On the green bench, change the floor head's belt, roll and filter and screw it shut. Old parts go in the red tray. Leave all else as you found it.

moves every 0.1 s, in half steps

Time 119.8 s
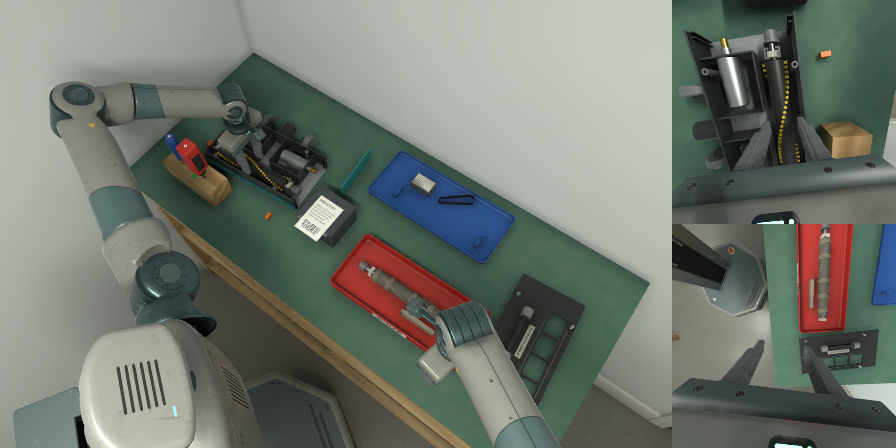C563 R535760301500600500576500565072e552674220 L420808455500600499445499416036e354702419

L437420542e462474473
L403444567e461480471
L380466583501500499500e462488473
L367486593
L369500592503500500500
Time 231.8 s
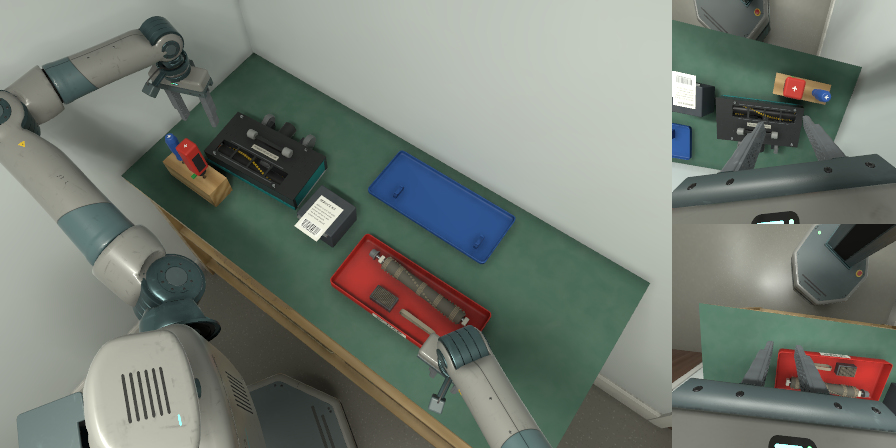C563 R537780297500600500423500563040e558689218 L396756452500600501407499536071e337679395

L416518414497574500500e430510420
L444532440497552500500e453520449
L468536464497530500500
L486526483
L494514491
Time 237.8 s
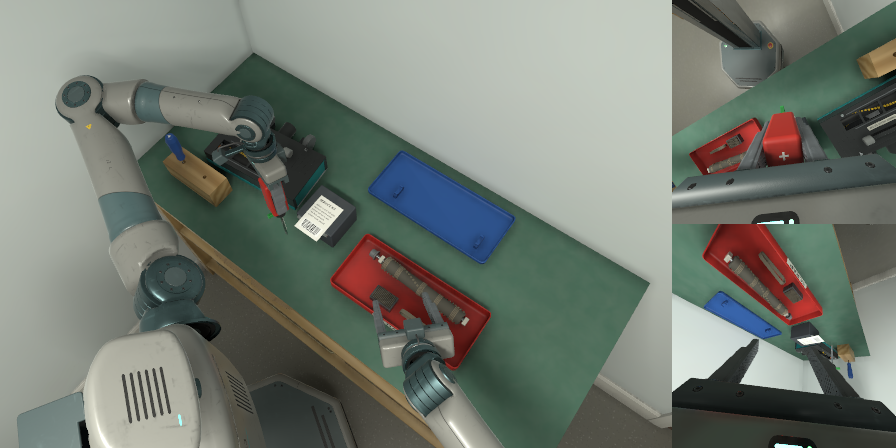C563 R516761335489565575401500485092e561709208 L451765395502599483450516585042e366701422

L639492390489524491500
L639492390489524491500
L639492390489524491500e716602529
L639492390489524491500e718586508
L639492390490524490500e709572491
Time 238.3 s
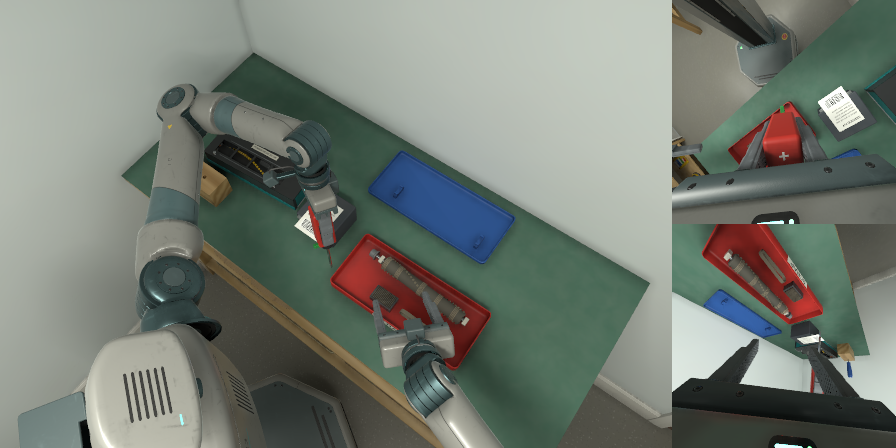C563 R516761335489564576401500485092e561710208 L479765373503597475466525591042e407723432

L637490391490524490500e698560477
R497498497 L633492393490522490500e687550463
L620492402492520491500e663538458
L603492416492518491500
L577494436496514493500
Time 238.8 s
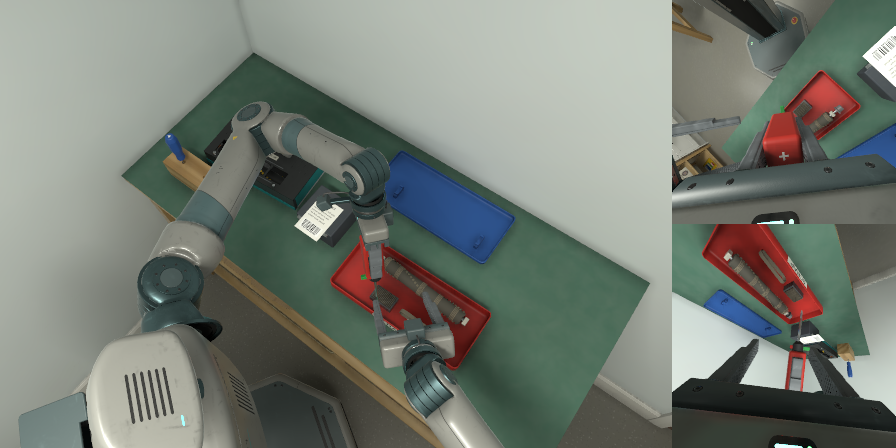C563 R516761335488564576401500485092e561710208 L505764353504595468481532593042e443733426

L553494457496510493500
L529496475
R497500500 L513496487
R496510513
R494524528
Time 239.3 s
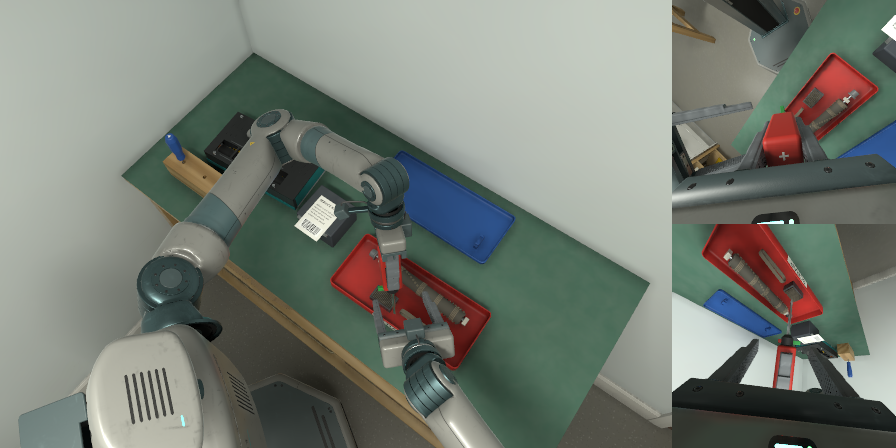C563 R516761336489564576401500485092e561710209 L512764348505594466486534593042e451735422

R491542548
R489550558
R489546555
R491536542
R493520524
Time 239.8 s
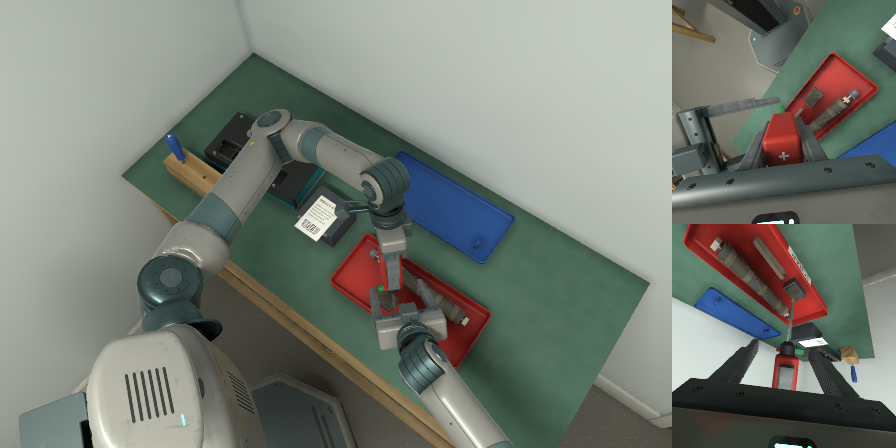C563 R514770346488564576401500485092e561718219 L512764348505594466486534593042e451735422

R496508510500500500465
hold
hold
hold
hold
hold
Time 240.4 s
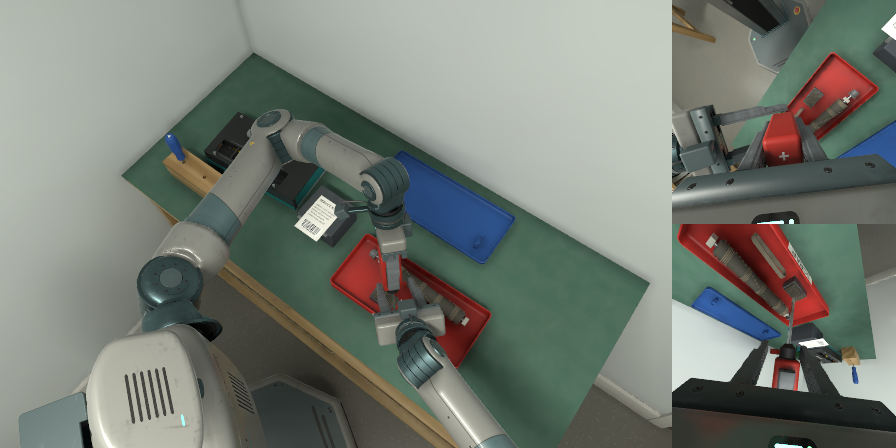C563 R514772348488564576401499485057e560719221 L512764348505594466486534593042e451735422

R497498497501500499515
hold
hold
hold
R500490489
R503478475
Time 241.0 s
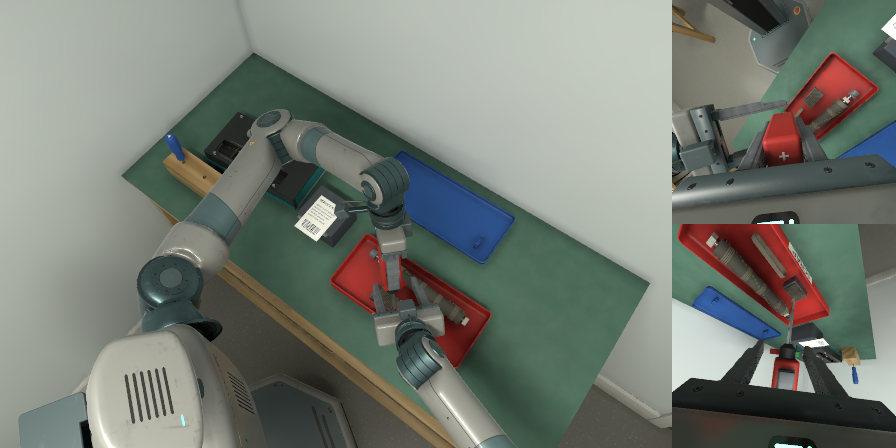C563 R514772347488564576401500485072e560720221 L512764348505594466486534593042e451735422

R505464456
R508450439
R505446436500500500500 L490496504501496501500
R505454445 L476496521504492504500
R506468455494504503500 L453498549507482507500
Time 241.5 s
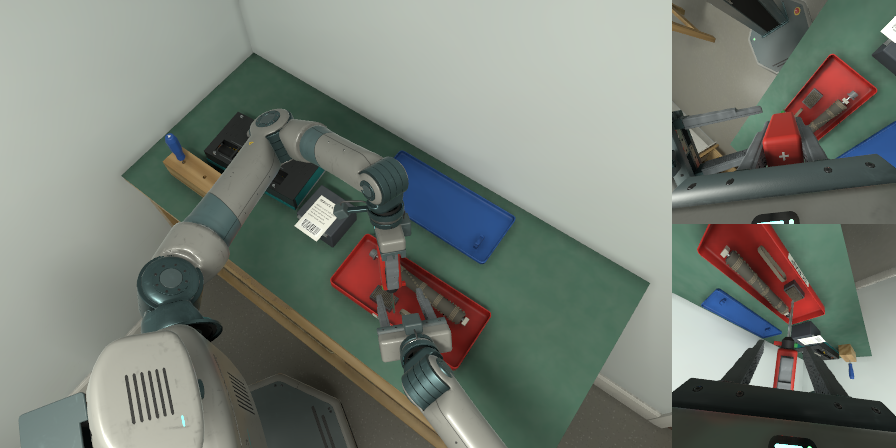C563 R516763337489564576401500485072e561712211 L511764349505594467485534593042e450734423

R510484459484508507500e497444477 L428498578507474510500
R523494452469518514500 L405500604510466513500
R536500434453530521500 L388500620511460514500
R548500414437542525500 L382500629514456514500
R555498396428552526500 L378500630514454514500
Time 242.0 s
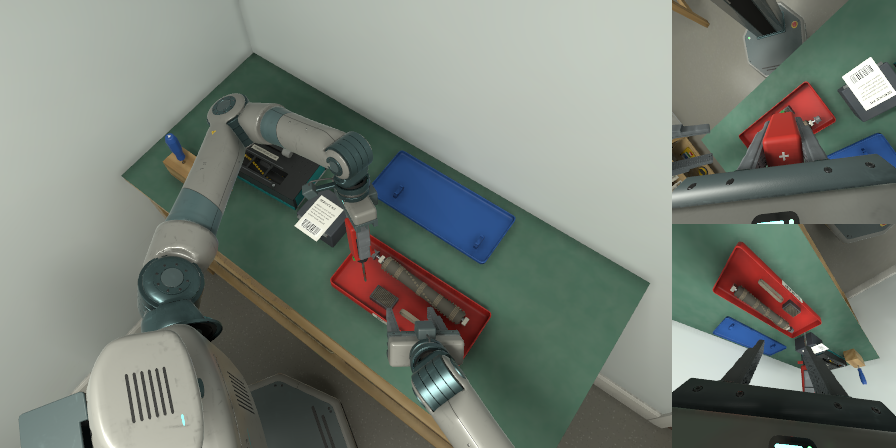C563 R521762327492578562401489501072e560698207 L494764369505596474461526588042e424728431

R559496386422560523500 L378500630514454514500
R559494383422564517500e480406531 L380498632515454513500
R555492388428562512500e478416538 L380498632515454513500
R549492399435556505500e480428539 L380498632517454512500
R541492418448546501500e483446539 L378500630515454510500
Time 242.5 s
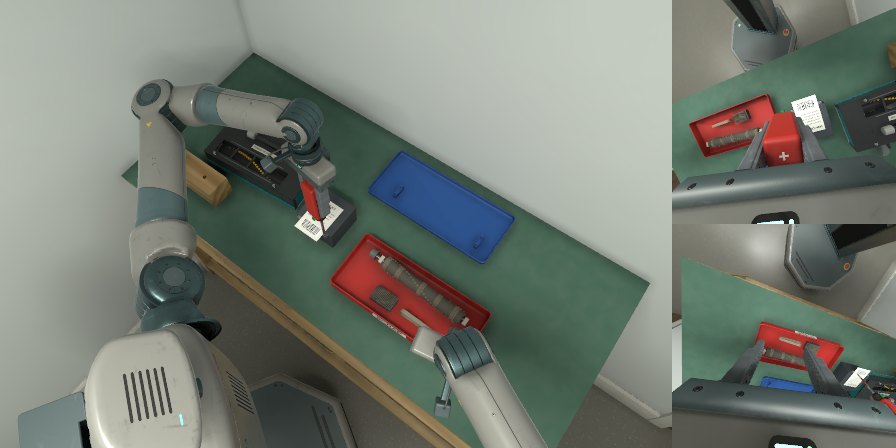C563 R533761305497598519413489547072e556680212 L470765396503599485433513573042e388714430

R530494440460534497500 L378498630517454509500
R520496461475522497500 L380498632515452507500
R509496477486512497500 L380498632517452506500e382426439
R504498487 L387502622516456504500e402442442
L401512605514462503500e427454451
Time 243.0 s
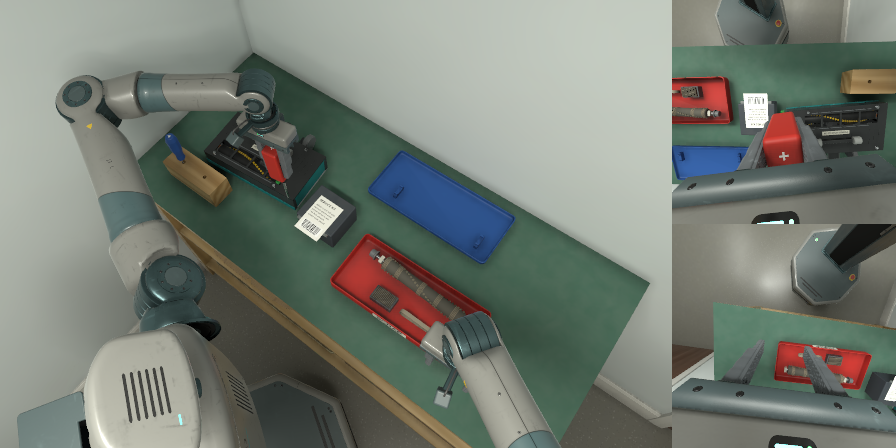C563 R537760298500600500422500562072e554675216 L446766423501600495412503548042e360698418

L427522577511472503500e454470467
R500498497500500500500 L456532546
L479530521504492501500
hold
hold
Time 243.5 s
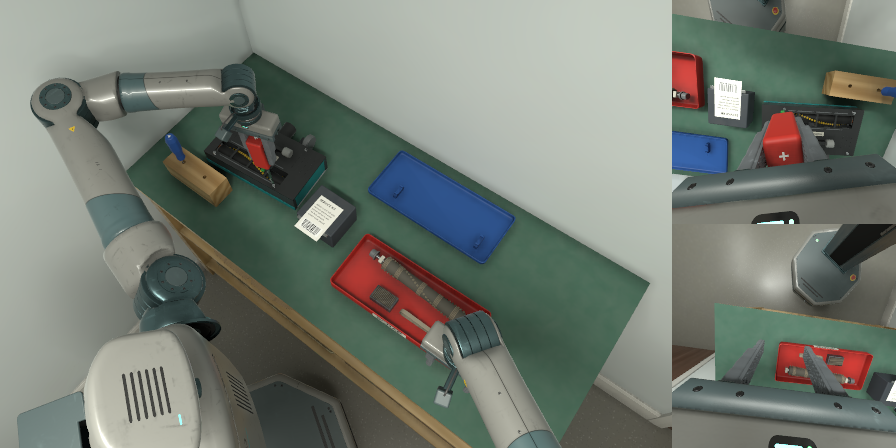C563 R537760298500600500422500562072e554675216 L436772433500600500407500537042e354694414

hold
R497498497
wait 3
R500500497
hold
hold
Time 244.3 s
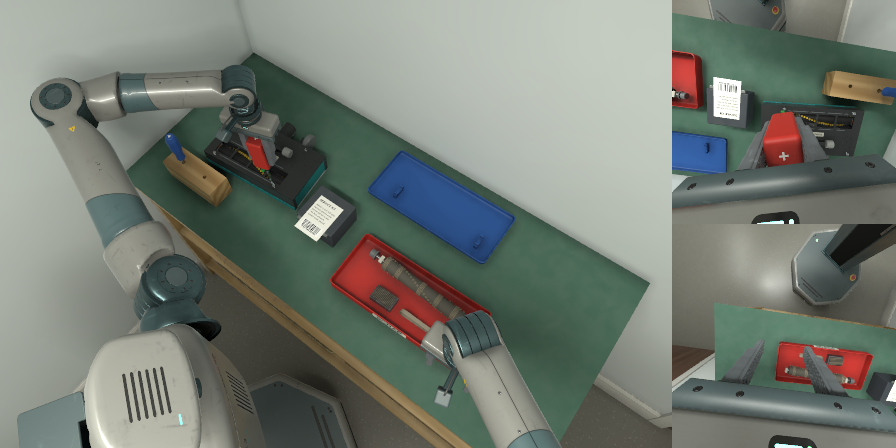C563 R537760298500600500422500562072e554675216 L436772433500600500407500537042e354694414

L500498497
L500502497
L499506499
L497508497
L497508497
L497508497
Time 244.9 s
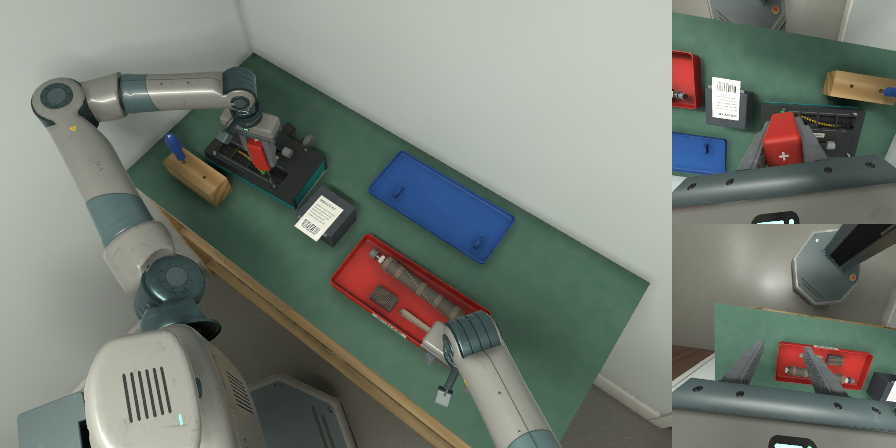C563 R538761298500600500422500562072e554675216 L436774433500600500407500537042e354694414

L499508499
L499508496
L499510496
R499500499
hold
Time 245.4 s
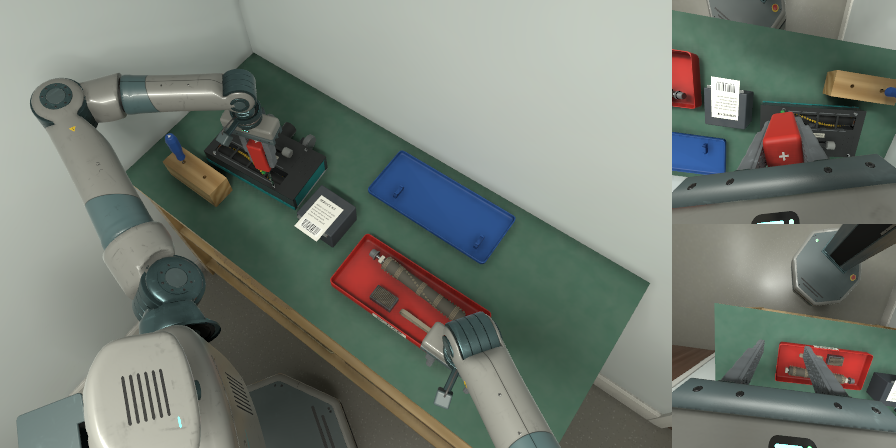C563 R537760297500600500422500562072e554675216 L436775433500600501407500536042e354694414

L499510499
hold
hold
hold
hold
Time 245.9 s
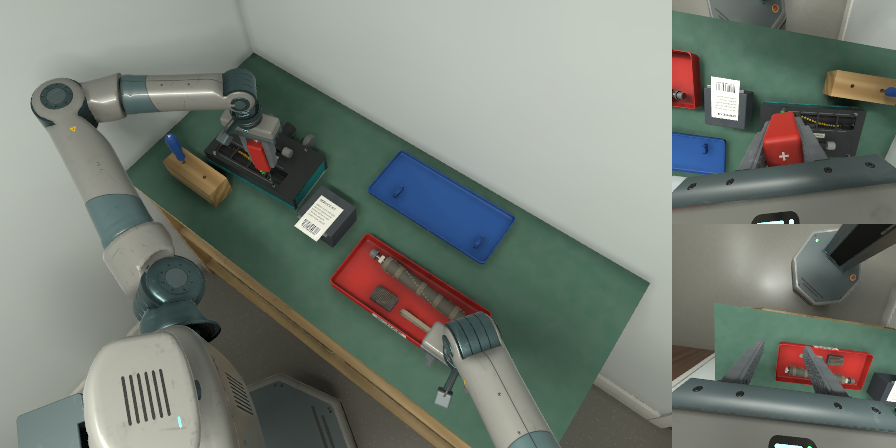C563 R537761297500600500422500562072e554675216 L436775433500600500407500536042e354694414

L499508496
L499506496
hold
hold
hold
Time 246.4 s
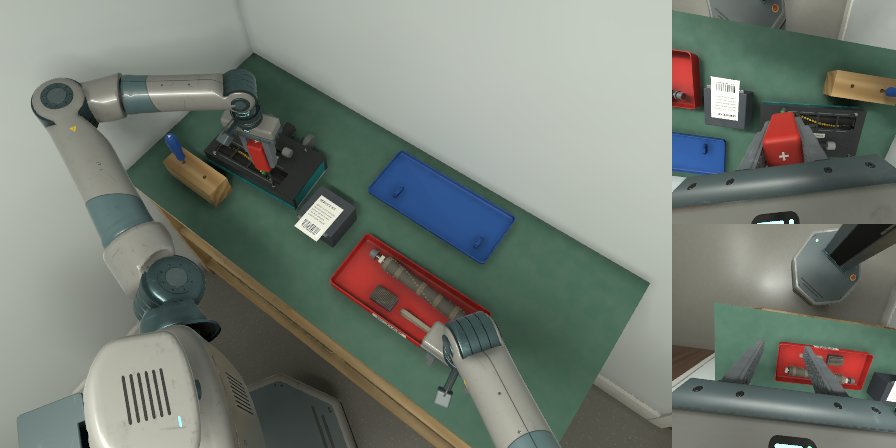C563 R537761297500600500422500562072e554675216 L436775433500600501407500536042e354694414

hold
hold
hold
hold
hold
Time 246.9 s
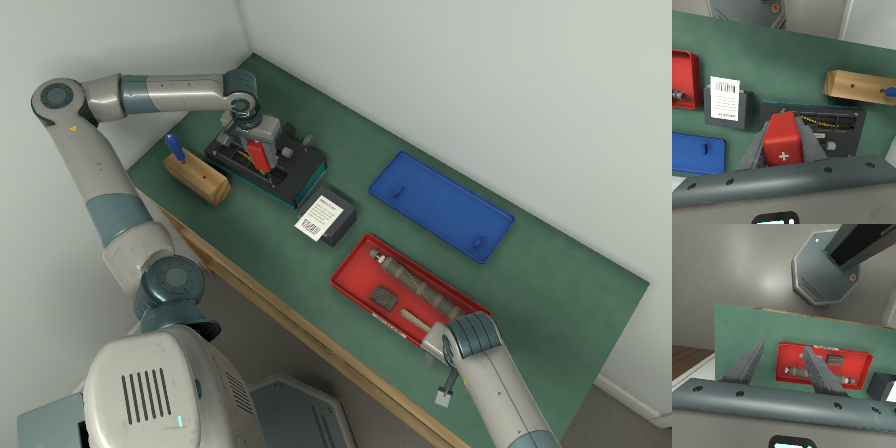C563 R537761297500600500422500562072e554675216 L436775433500600501407500536042e354694414

hold
L497506497500502500500
hold
hold
hold
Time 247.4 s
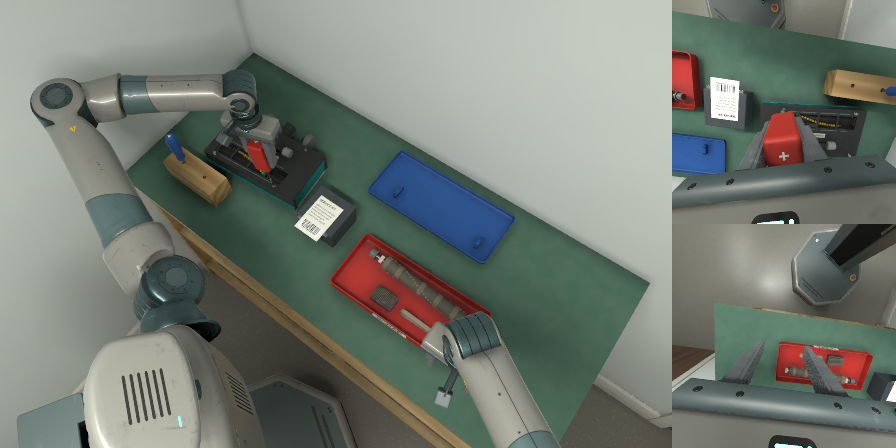C563 R537761297500600500422500562072e554675216 L436775433501600501407500537042e354694414

L500504497
hold
L500506497
hold
hold
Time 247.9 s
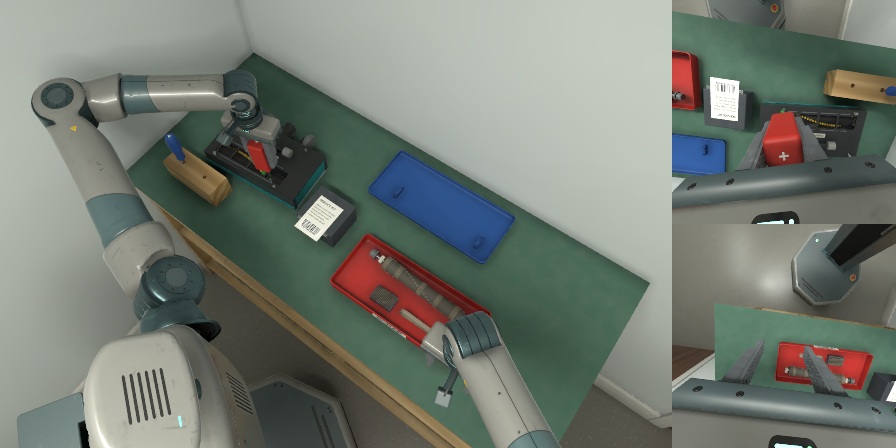C563 R537761297500600500422500562072e554675216 L436775433500600501407500537042e354694414

hold
hold
hold
hold
L497504497500502500500
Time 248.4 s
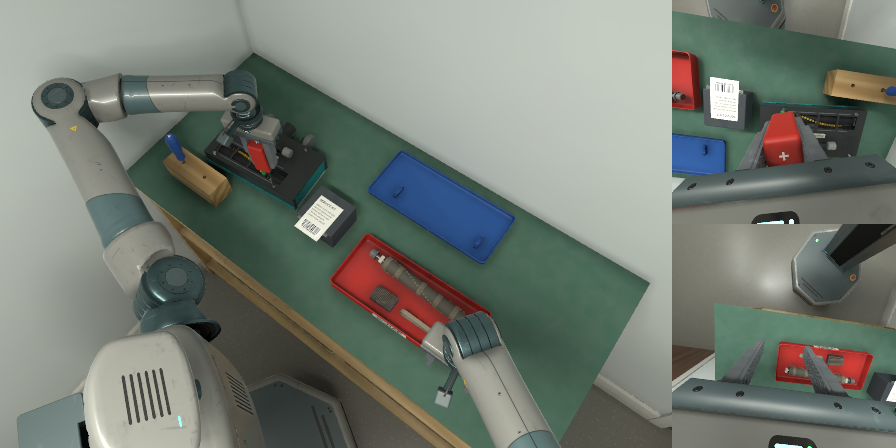C563 R537761297500600500422500562072e554675216 L436775433500600501407500537042e354694414

hold
hold
hold
L500506497
hold
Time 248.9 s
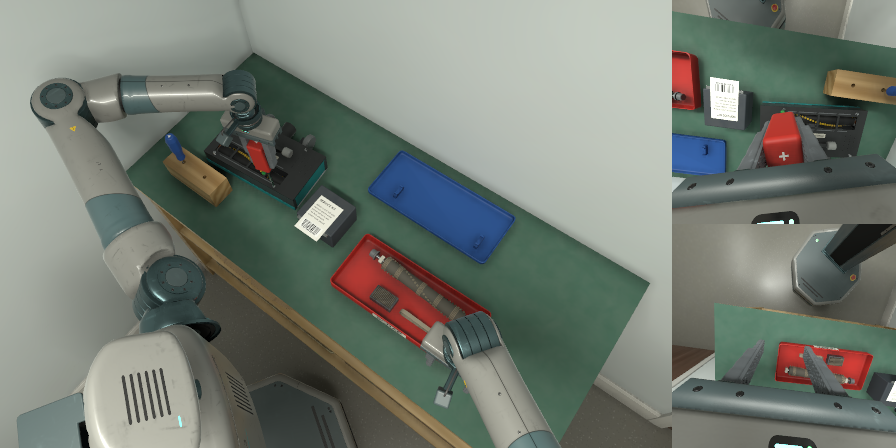C563 R537761297500600500422500562072e554675216 L436776433501600501407500537042e354694414

hold
hold
L499496499500500500500
hold
hold
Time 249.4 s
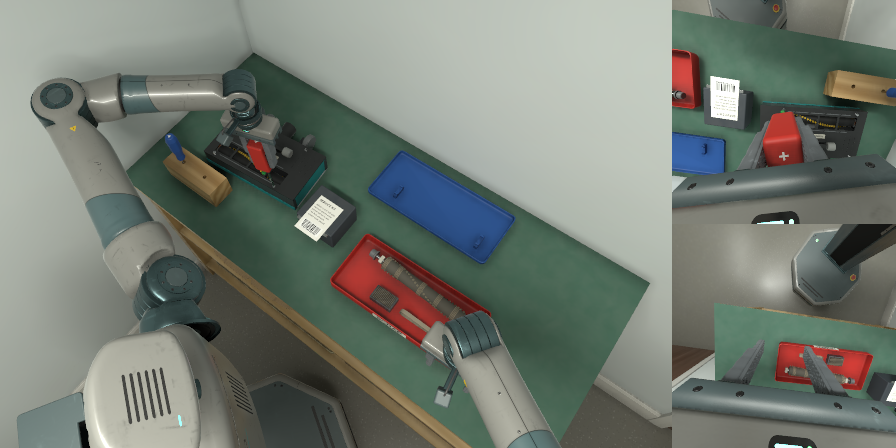C563 R537761298500600500422500562072e554675216 L436775434501600500407501536042e354694414

hold
hold
L500496497501494499500
L500494497501488499500
L500488497500486500500
L500482497500488500500
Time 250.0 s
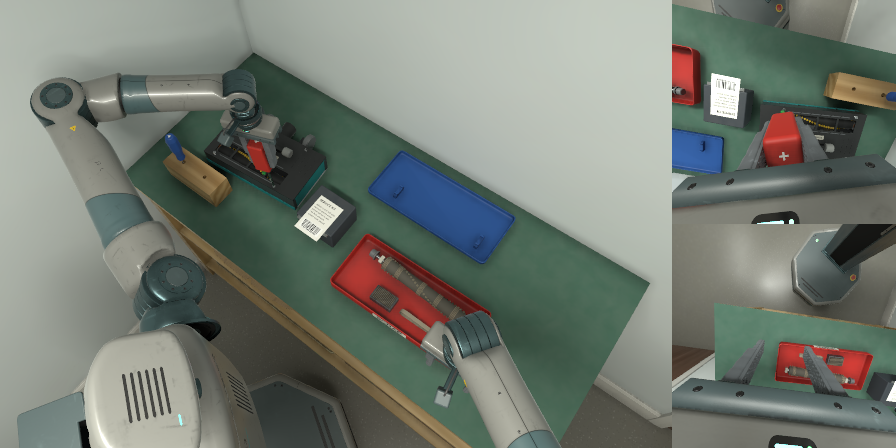C563 R537761298500600500422500562072e554675216 L436775434501600500405501532042e354694414

L500478497
L499476499
L504468504500498500500
L513462516500496500500
L536464546500492500500
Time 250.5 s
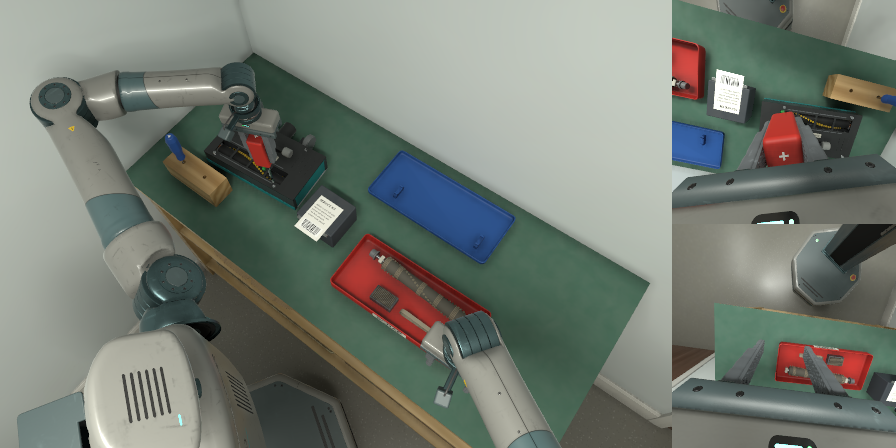C563 R537761297500600500422500562072e554675216 L437770435501600500404501528042e354694414

L560474576500486500500
L579484601501482501500
L589494614501478501500
L585504607503480500500
L572512591503482500500
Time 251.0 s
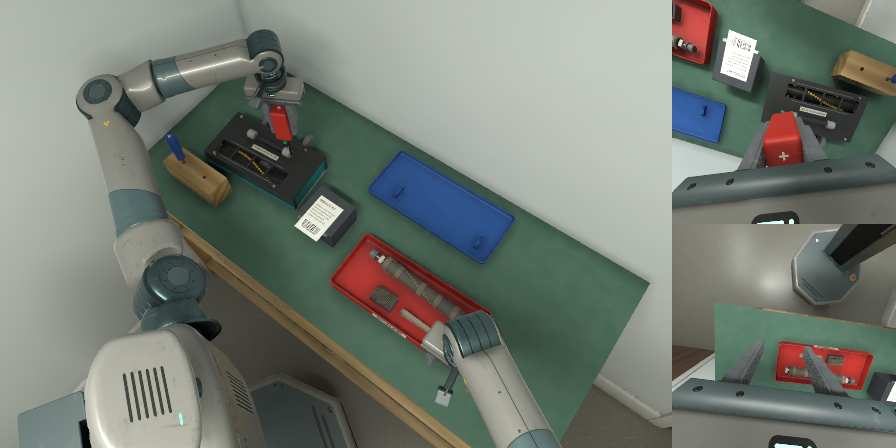C563 R538761298500600500422500562072e554675216 L452768454500600499401500517042e371705424

L547520560503488500500
L526524533
L510518513
L503510503
hold
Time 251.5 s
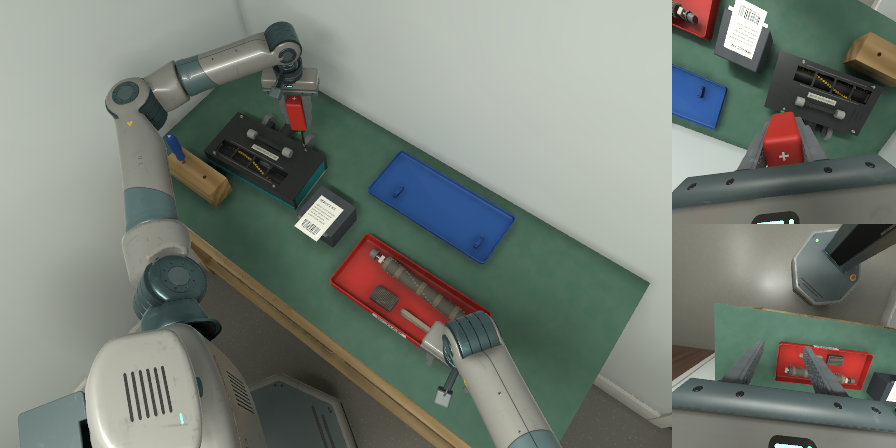C563 R537761298500600500422500562072e554675216 L458772462500600500401500512042e380711428

hold
hold
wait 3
L496494496
hold
hold
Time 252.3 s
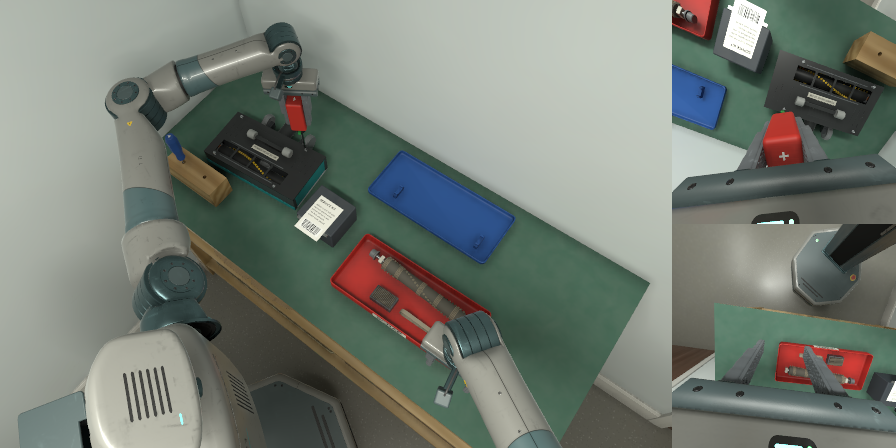C563 R537761298500600500422500562072e554675216 L458773462500600500401500512042e380711428

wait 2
L500498497
L500502497
L500506497
L500508497
L500510497
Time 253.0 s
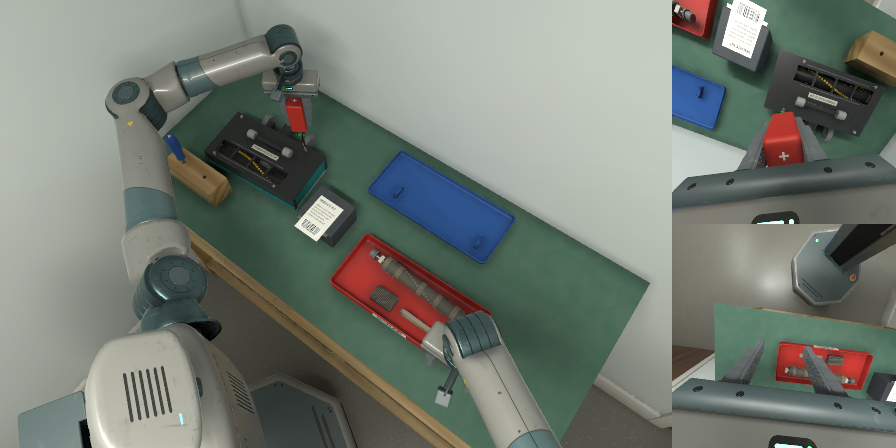C563 R537761298500600500422500562072e554675216 L458774462500600500401500512042e380711428

L499510496
L497510497
L497512497
hold
hold
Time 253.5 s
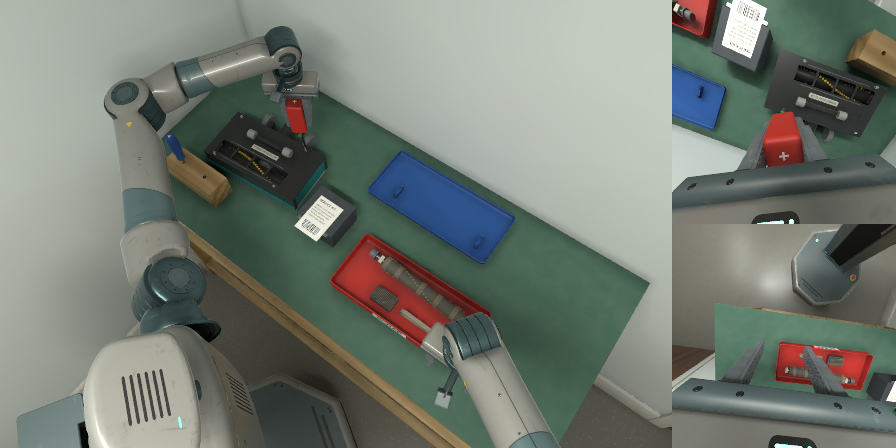C563 R537761297500600500422500562072e554675216 L458775462501600501401500511042e379711428

L499510499
hold
hold
hold
hold
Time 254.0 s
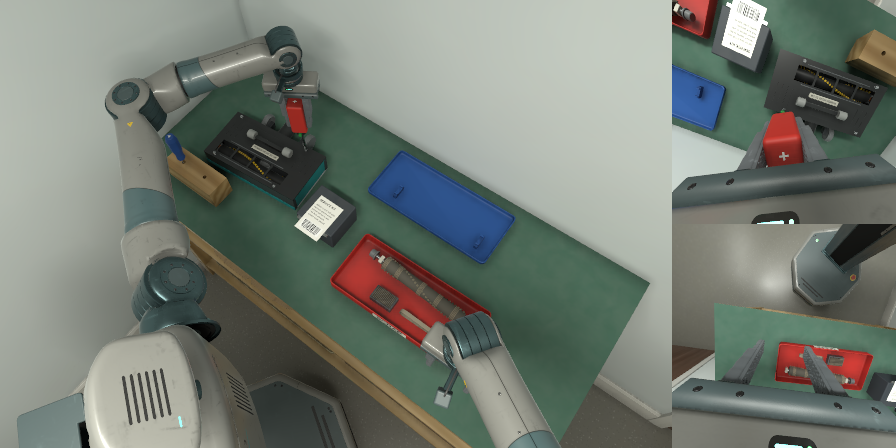C563 R537761297500600500422500562072e554675216 L458775462500600500401500511042e380711428

hold
hold
L497506497
hold
hold
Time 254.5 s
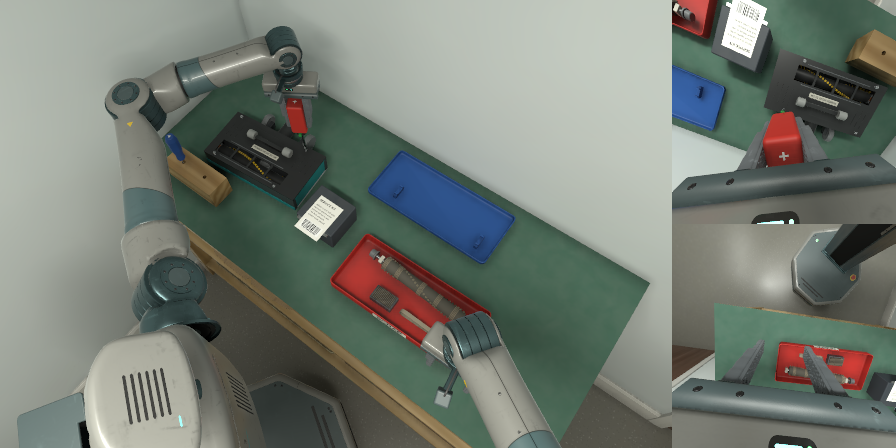C563 R537761297500600500422500562072e554675216 L458775462500600500401500511042e380711428

L497506497
hold
hold
L499508499
hold
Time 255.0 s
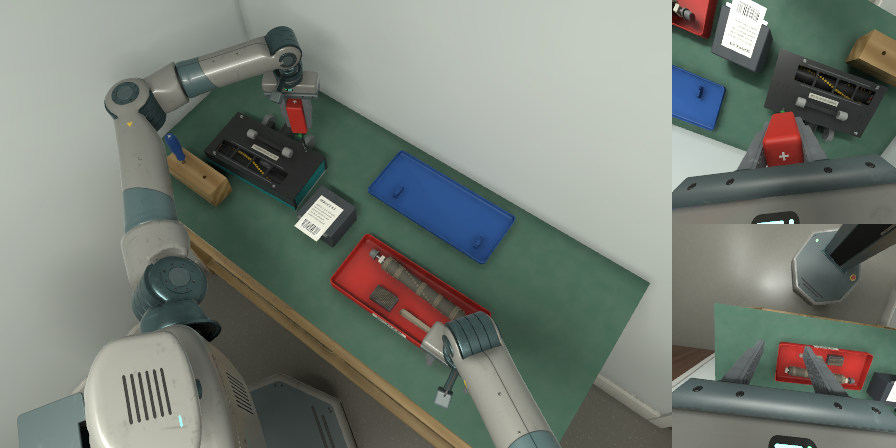C563 R537761297500600500422500562072e554675216 L458775462500600500401500511042e380711428

hold
hold
L497506497
hold
L497506497
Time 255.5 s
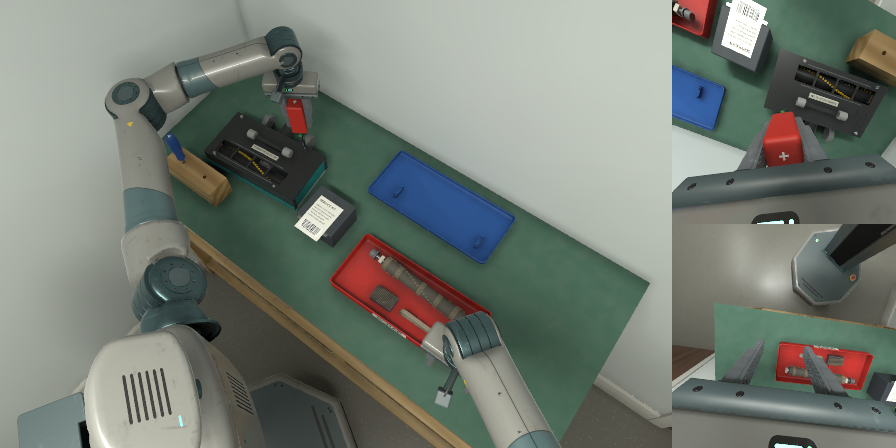C563 R537761297500600500422500562072e554675216 L458775462500600500401500511042e380711428

hold
L497508497
L499508499500502500500
hold
hold
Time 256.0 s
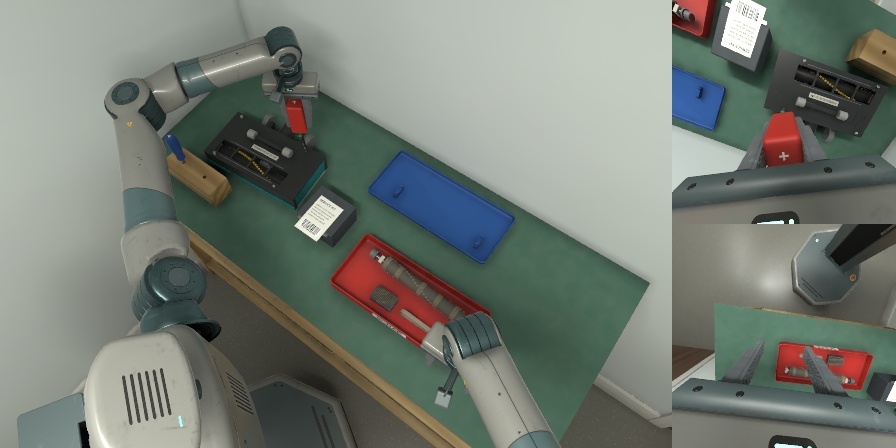C563 R537761297500600500422500562072e554675216 L458775462501600500401501512042e380711428

hold
hold
hold
hold
L500496497500500500500
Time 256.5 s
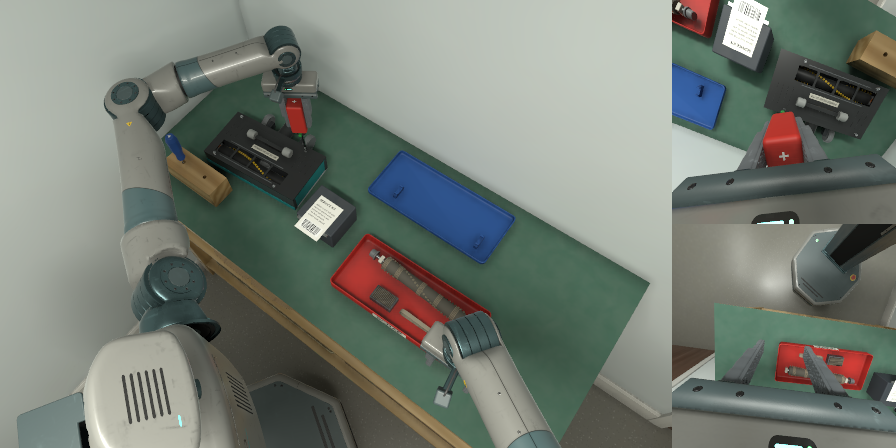C563 R537761297500600500422500562072e554675216 L458775462501600500401501510042e379711428

hold
hold
hold
hold
L497496497501494499500
L497494497501488499500
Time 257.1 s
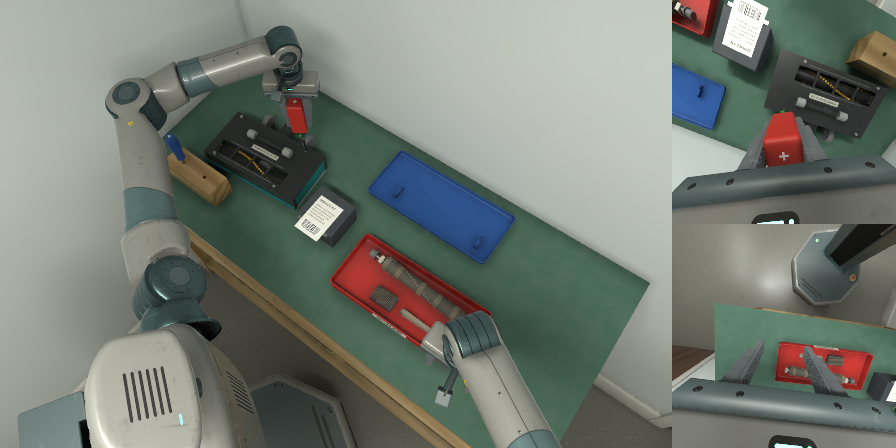C563 R537761298500600500422500562072e554675216 L458775462500600500400500510042e380711428

L499488499500486500500
L499482499500488500500
L500478497
L497476497
L492468500500498500500
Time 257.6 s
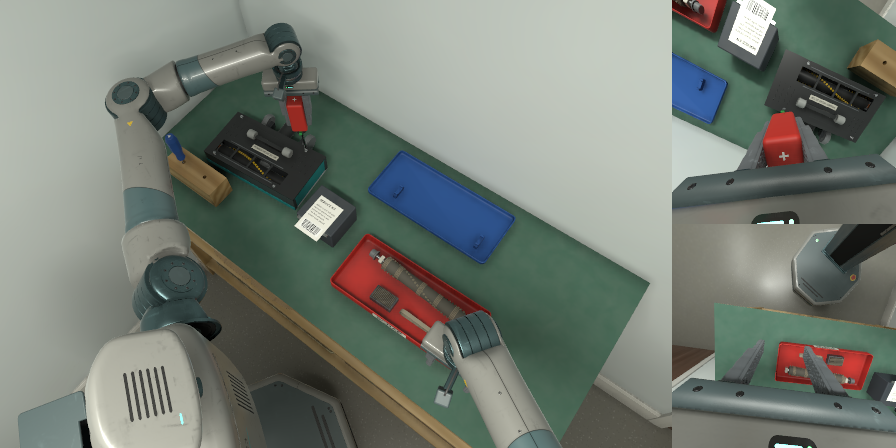C563 R537761298500600500422500562072e554675216 L458773462501600500400501503042e380711428

L480460508500494500500
L452462528500488500500
L423472547500480500500
L395484564500474500500
L376490576501468499500
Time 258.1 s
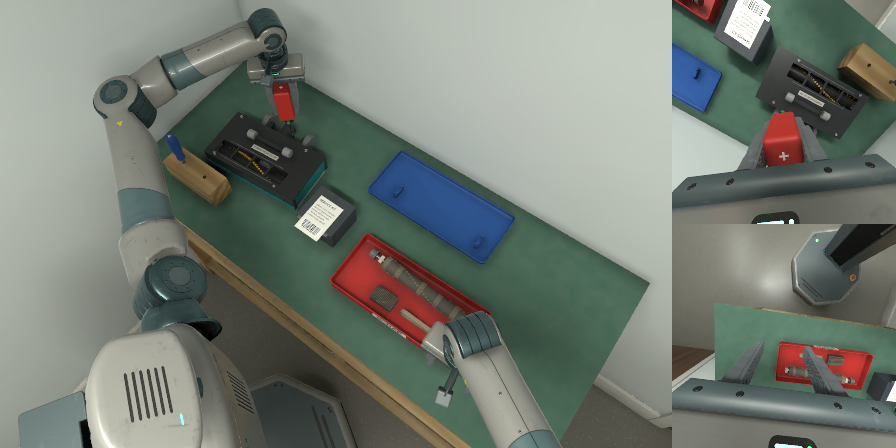C563 R538761298500600500422500562072e554675216 L448768469501600499400501493042e374707426

L367494582503466500500
L365494585501466501500
L367494582501466501500
L372496581501468501500
L387504571501470501500
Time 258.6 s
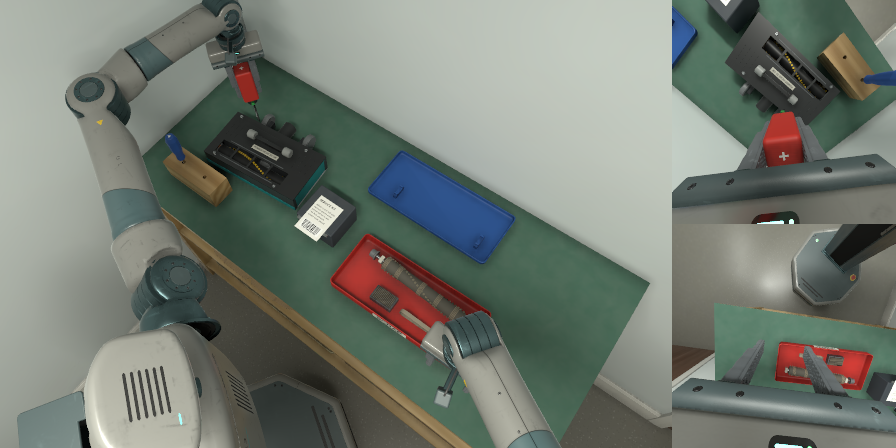C563 R537761298500600500422500562072e554675216 L422768486501600499404501470042e366699421

L405512557501476501500
L437520536501484501500
L464524518
L486518505
hold
